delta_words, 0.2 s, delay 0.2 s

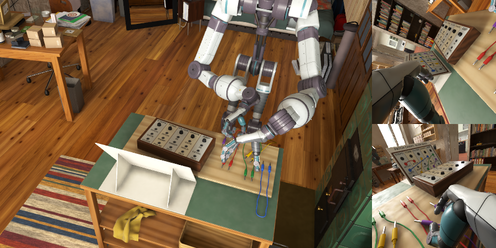R 318 1207 1289, 10 73 -67, -99 0 -15, 12, tips 24 35 133, 26 81 135, 8 54 93. L 282 1039 953, -18 86 -47, 93 0 -36, 119, tips 21 14 152, 30 -130 154, 6 -130 154. Base. Camera 2044, 3 66 75, 100 -4 0

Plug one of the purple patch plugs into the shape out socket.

R right 1 down 2 near 4 tipaway 0 open 1t500500500i500500500m500500500 L right 0t500500500i500500500m500500500 B500500500
